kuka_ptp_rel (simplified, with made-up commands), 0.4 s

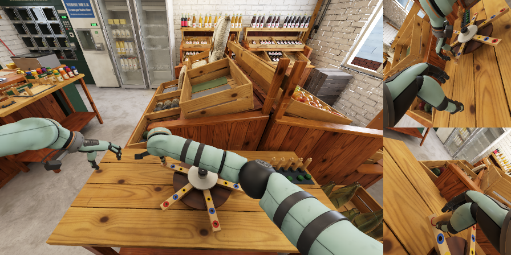R joints 77 4 -60 67 61 -95 92, 539 132 934, -3 -1 -100, 98 17 -3, 22, tips 12 22 105, 18 56 106, 2 56 105. L joints 75 96 -78 114 125 -46 -13, 452 305 1012, 0 0 -100, -63 77 0, 58, tips 13 -3 105, 18 -75 105, 3 -75 105. Torso joints 272. Base. Head 1 32. Camera 134 4 1413, 79 1 -61, 1 -100 0

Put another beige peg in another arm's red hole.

R: PTP_REL {A1 2.83, A2 4.22, A3 5.46, A4 7.31, A5 7.66, A6 -10.47, A7 2.45}
R: GRIP(35.6)
R: SET_thumb({thumb_x 0.0, thumb_y -1.1, thumb_z -0.2})
R: SET_index({index_x 0.0, index_y 1.4, index_z -0.1})
R: SET_middle({middle_x 1.2, middle_y 1.4, middle_z -0.1})
L: PTP_REL {A1 0.06, A2 -0.02, A3 -0.01, A4 0.08, A5 -0.14, A6 -0.02, A7 0.19}
L: GRIP(59.0)
